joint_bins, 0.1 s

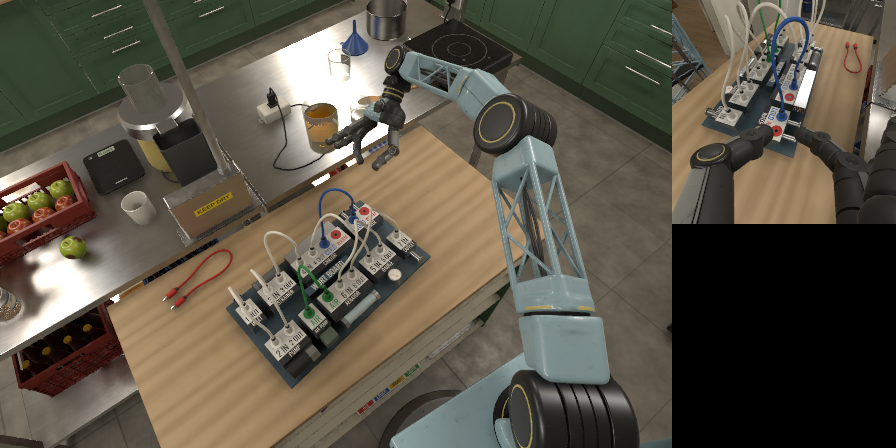R joints 33 73 38 47 1 102 -37, 811 -114 205, -41 66 -63, 86 51 -2, 27, tips 0 -26 176, 30 125 157, 0 24 178, -30 122 159. Torso joints 618. Base. Camera 121 306 1087, 51 -22 -83, -48 -87 -7

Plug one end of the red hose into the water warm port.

123 117 125 132 118 122 125 44 128 128 128 128 128 128 128 128 128 128 128 128 128 128 128 128
